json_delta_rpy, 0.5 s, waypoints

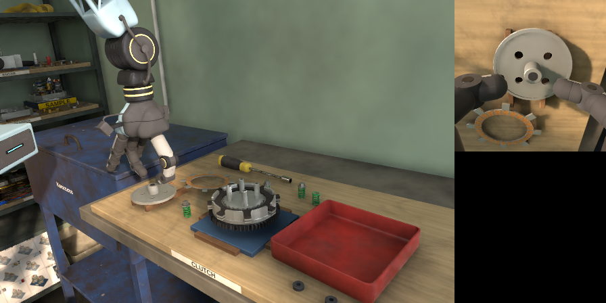R 493 122 75, 0 0 -100, -77 64 0, 47, tips 0 -36 160, 30 123 159, 0 35 162, -30 122 160. Camera 723 -590 371, -7 94 -32, 100 5 -7

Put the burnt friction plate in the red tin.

{"arm": {"position": {"x": 41.8, "y": -24.5, "z": 21.3}, "rotation": {"roll": 0.0, "pitch": 0.0, "yaw": -17.8}, "grip": 0.57, "thumb": {"thumb_x": 0.0, "thumb_y": -21.4, "thumb_z": 15.4}, "index": {"index_x": 0.0, "index_y": 2.0, "index_z": -1.5}, "middle": {"middle_x": 0.0, "middle_y": 21.8, "middle_z": 15.6}, "ring": {"ring_x": 0.0, "ring_y": 4.2, "ring_z": -4.1}}}
